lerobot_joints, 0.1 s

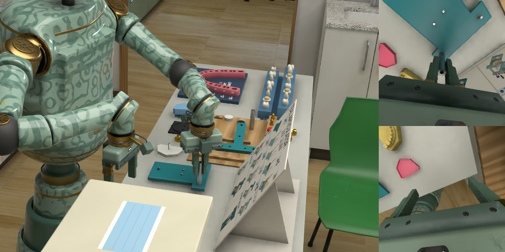R joints 70 64 -72 124 116 -113 96, 381 -279 121, 0 0 -100, 0 -100 0, 110. L joints 68 -1 -67 68 97 -122 -125, 500 -27 64, 0 0 -100, 73 68 0, 15. Torso joints 364. Base. Camera 1062 -1510 974, -34 83 -44, 92 39 4
{"right_j1.pos": 70.4, "right_j2.pos": 63.8, "right_j3.pos": -71.6, "right_j4.pos": 124.5, "right_j5.pos": 115.5, "right_j6.pos": -113.0, "right_j7.pos": 95.7, "right_grip.pos": 100, "left_j1.pos": 67.5, "left_j2.pos": -0.7, "left_j3.pos": -67.2, "left_j4.pos": 68.2, "left_j5.pos": 96.7, "left_j6.pos": -121.6, "left_j7.pos": -124.9, "left_grip.pos": 13, "t1.pos": 364.1, "forward.pos": 0.0, "left.pos": 0.0, "turn_left.pos": 0.0}

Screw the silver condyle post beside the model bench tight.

{"right_j1.pos": 70.4, "right_j2.pos": 63.8, "right_j3.pos": -71.5, "right_j4.pos": 124.4, "right_j5.pos": 115.6, "right_j6.pos": -113.0, "right_j7.pos": 95.6, "right_grip.pos": 100, "left_j1.pos": 67.0, "left_j2.pos": -0.7, "left_j3.pos": -66.9, "left_j4.pos": 68.0, "left_j5.pos": 96.0, "left_j6.pos": -121.5, "left_j7.pos": -133.3, "left_grip.pos": 0, "t1.pos": 363.9, "forward.pos": 0.1, "left.pos": -0.1, "turn_left.pos": 0.0}
